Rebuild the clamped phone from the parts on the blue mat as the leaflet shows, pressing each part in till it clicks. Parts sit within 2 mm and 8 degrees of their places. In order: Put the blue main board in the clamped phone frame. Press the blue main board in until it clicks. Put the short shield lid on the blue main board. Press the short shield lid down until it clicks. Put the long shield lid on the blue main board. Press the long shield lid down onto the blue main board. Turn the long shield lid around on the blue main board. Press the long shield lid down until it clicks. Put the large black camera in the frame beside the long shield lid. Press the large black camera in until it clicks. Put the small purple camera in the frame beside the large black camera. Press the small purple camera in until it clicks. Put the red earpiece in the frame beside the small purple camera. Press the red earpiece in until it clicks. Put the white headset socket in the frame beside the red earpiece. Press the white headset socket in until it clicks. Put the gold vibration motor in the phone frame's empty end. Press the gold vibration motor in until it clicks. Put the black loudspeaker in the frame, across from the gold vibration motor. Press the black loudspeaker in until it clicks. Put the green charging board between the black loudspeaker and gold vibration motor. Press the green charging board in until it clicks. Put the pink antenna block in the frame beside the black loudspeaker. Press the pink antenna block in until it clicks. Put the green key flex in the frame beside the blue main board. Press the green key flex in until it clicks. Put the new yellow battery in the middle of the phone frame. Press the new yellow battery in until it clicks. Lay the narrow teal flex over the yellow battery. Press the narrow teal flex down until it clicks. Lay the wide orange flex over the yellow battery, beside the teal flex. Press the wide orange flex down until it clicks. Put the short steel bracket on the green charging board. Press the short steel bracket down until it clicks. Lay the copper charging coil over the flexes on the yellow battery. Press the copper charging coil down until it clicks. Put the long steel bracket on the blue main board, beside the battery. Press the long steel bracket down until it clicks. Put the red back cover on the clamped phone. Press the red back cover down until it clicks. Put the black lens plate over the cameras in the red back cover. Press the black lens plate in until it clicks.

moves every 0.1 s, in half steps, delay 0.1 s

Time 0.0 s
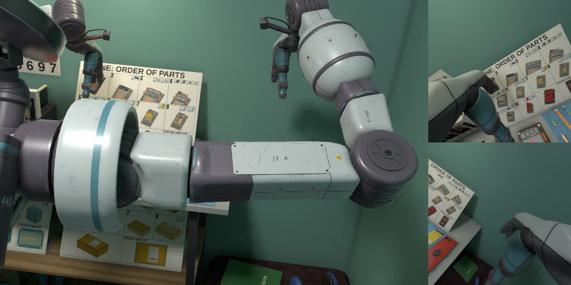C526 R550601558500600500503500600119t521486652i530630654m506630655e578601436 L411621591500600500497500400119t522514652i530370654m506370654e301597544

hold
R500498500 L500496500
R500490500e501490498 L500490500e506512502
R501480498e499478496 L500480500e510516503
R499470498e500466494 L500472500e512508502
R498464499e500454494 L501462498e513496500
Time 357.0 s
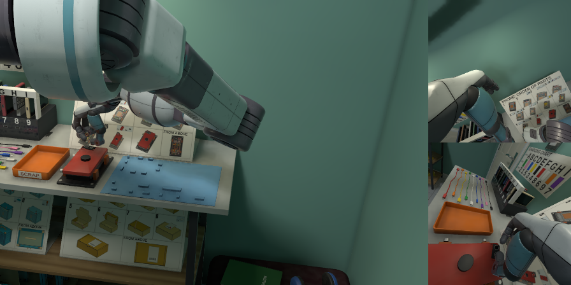C526 R410668582499600500430499571010t525537634i526579635m509555593e514609489 L411554591501600500497500400119t522514652i530370654m506370654e316555529

R506498495502580499500
R504500495503580497500t500501500i500499500
R502502494503580497500t500502500
R502500494503580497500t500497500
R500500492503580497500t500500499i500497499m500500498
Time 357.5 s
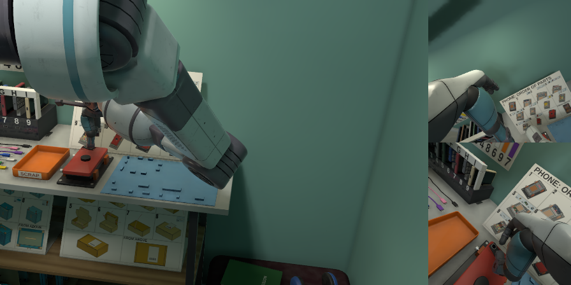C526 R411667581498600501497499600007t525538634i527577635m509555593e502625480 L411554591501600500497500400119t522514652i530370654m506370654e316555529

R500502492504580495500t500501500i499500500m500499500
R500504492502578494500t500503499i500499499m500500499
R499502496501554496500t500502500i500501500m500500501e434516505
R499502498501524496500
Ri500501501
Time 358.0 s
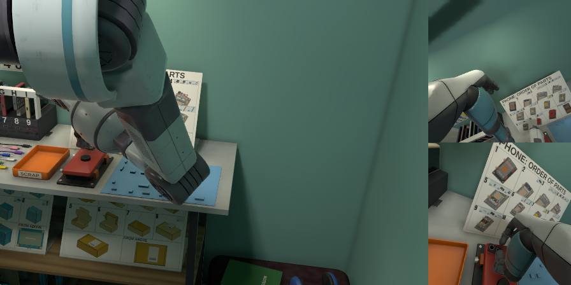C526 R411668580500600502548498588005t525540633i527576635m509555593e485632479 L411554591501600500497500400119t522514652i530370654m506370654e316555529

hold
hold
hold
hold
hold
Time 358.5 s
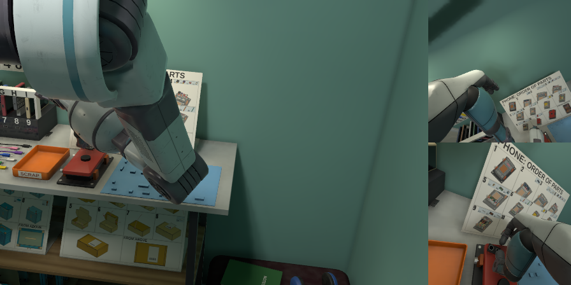C526 R412668580501600502549497587006t525540633i527577635m509555593e484632479 L411554591501600500497500400119t522514652i530370654m506370654e316555529

R495506503
R491510503
R491512503
R495510503501498498500
R498510499
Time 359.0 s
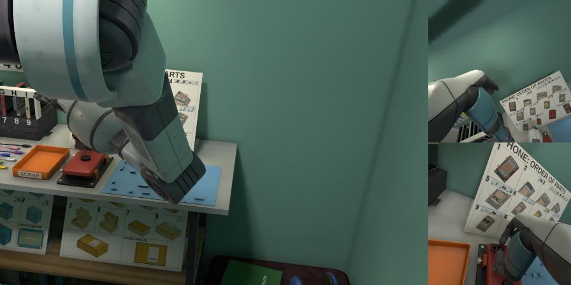C526 R410670581502600502549497587006t525540633i527577635m509555593e482632480 L411554591501600500497500400119t522514652i530370654m506370654e316555529

R500508500500500500500
R500506500
hold
R500502500
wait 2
Rt500503500
Rt500505500
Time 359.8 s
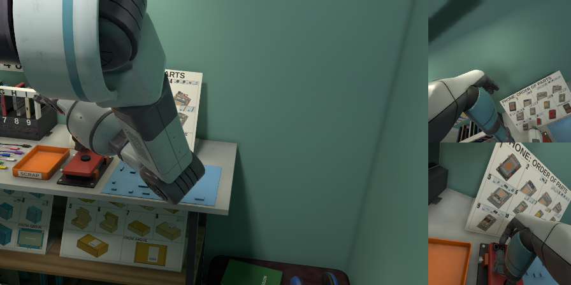C526 R410671581502600502549497587005t525540633i527577635m509555593e482632479 L411554591501600500497500400119t522514652i530370654m506370654e316555529

Rt499500500
Rt500501499i500497499m500500498
Rt500502498i500495498m500499496
hold
Rm500500496
